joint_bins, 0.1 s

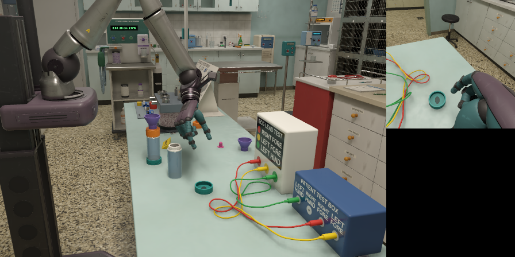R joints 9 44 5 105 119 -57 8, 484 -193 132, 37 -33 -87, -72 -69 -4, 49, tips 15 3 125, 15 90 125, 7 44 74, -10 40 66, -22 39 60. Torso joints 761. Base. Camera 261 -1123 486, 20 93 -31, 98 -21 0

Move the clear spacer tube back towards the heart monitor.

125 125 129 131 138 119 137 129 128 128 128 128 128 128 128 128 128 128 128 128 128 128 128 128 128 128 128
